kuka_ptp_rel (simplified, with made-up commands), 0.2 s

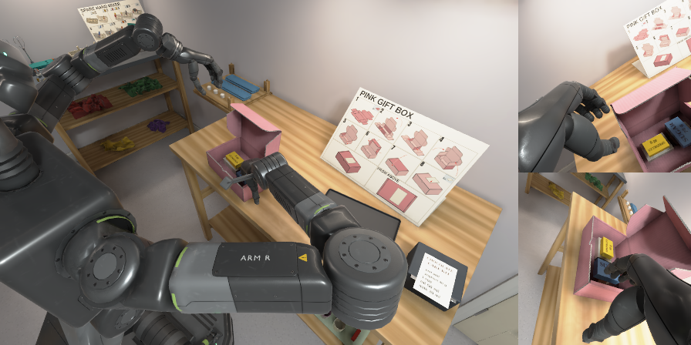R joints 111 61 -119 124 82 -32 10, 414 -149 935, 7 7 -100, 56 82 10, 93, tips 15 -7 124, 21 101 125, 4 101 125, -12 101 121, -28 99 105. L joints 98 43 -70 98 80 -69 41, 542 102 1135, 4 -27 -96, -93 34 -14, 40, tips 15 -19 125, 21 -74 126, 4 -74 125, -13 -75 122, -28 -76 109. Torso joints 278. Base. Camera 12 -473 1530, 56 41 -72, 58 -81 0

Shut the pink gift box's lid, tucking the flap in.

R: PTP_REL {A1 -7.70, A2 3.98, A3 6.52, A4 -3.97, A5 17.47, A6 0.42, A7 -27.96}
L: PTP_REL {A1 0.65, A2 -6.19, A3 -1.44, A4 -4.35, A5 -2.12, A6 -0.16, A7 2.88}
L: GRIP(39.9)
